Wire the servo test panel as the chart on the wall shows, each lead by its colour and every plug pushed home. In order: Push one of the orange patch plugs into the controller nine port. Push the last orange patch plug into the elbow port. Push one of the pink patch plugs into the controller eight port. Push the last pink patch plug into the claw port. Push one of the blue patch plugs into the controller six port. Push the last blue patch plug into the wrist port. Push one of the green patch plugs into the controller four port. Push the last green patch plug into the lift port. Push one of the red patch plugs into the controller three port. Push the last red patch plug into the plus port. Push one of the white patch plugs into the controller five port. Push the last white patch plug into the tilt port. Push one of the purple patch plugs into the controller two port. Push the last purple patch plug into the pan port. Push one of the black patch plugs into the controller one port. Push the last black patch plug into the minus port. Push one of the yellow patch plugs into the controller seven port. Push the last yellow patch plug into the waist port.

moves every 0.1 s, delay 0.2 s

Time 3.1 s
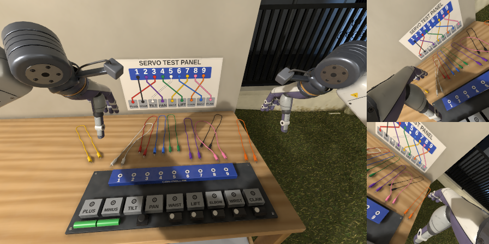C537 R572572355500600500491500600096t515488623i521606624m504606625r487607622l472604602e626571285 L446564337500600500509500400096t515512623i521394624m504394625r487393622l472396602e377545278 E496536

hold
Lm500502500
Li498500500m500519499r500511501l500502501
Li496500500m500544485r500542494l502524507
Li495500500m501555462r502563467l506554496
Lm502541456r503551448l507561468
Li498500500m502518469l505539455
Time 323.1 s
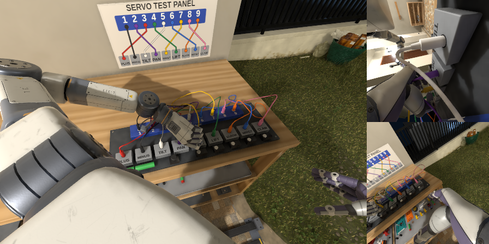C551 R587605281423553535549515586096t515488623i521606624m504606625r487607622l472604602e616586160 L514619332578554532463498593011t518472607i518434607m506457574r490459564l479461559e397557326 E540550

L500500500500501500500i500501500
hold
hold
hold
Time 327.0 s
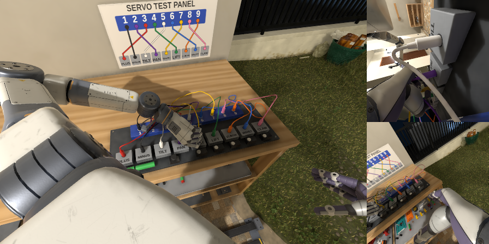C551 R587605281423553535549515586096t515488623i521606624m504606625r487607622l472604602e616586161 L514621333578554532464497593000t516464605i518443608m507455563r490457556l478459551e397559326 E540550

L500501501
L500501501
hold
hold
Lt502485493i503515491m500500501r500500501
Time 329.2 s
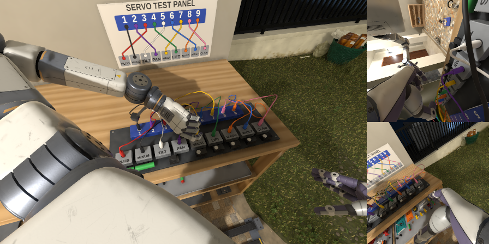C551 R587605281423553535549515586096t515488623i521606624m504606625r487607622l472604602e616586160 L507597330577555532464497593039t515490615i515416616m506457574r490460566l479461560e394530317 E540550

L459459484
L460466484
L466473487
L473479490
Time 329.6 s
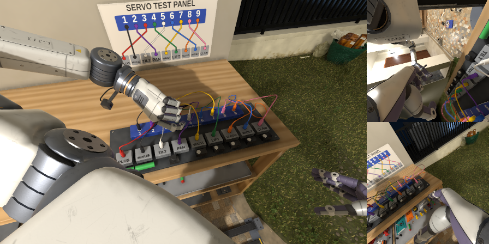C551 R587605281423553535549515586096t515488623i521606624m504606625r487607622l472604602e616586160 L492579323578554532464497593039t515490615i515416616m506457574r490460566l479461560e389512291 E540550

L483487494
hold
L498500500
hold
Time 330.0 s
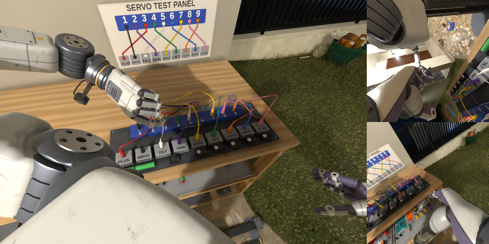C551 R587605281423553535549515586096t515488623i521606624m504606625r487607622l472604602e616586160 L484573320578554532464497593039t515490615i515416616m506457574r490460566l479461560e388508278 E540550

L500500500
hold
hold
hold
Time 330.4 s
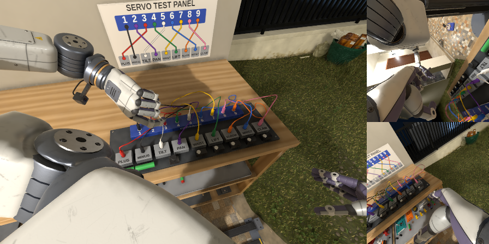C551 R587605281423553535549515586096t515488623i521606624m504606625r487607622l472604602e616586160 L484573320578554532464497593039t515490615i515416616m506457574r490460566l479461560e388508278 E540550

hold
hold
hold
hold
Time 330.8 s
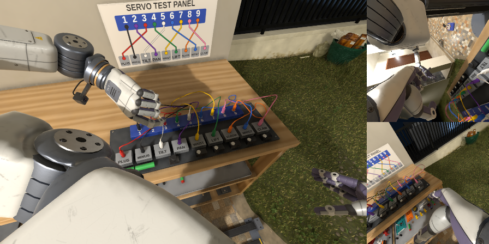C551 R587605281423553535549515586096t515488623i521606624m504606625r487607622l472604602e616586160 L484573320578554532464497593039t515490615i515416616m506457574r490460566l479461560e388508278 E540550

hold
hold
hold
hold
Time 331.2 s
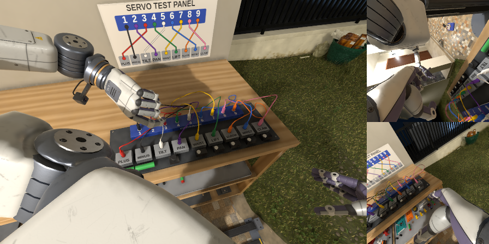C551 R587605281423553535549515586096t515488623i521606624m504606625r487607622l472604602e616586160 L484573320578554532464497593039t515490615i515416616m506457574r490460566l479461560e388508278 E540550

done
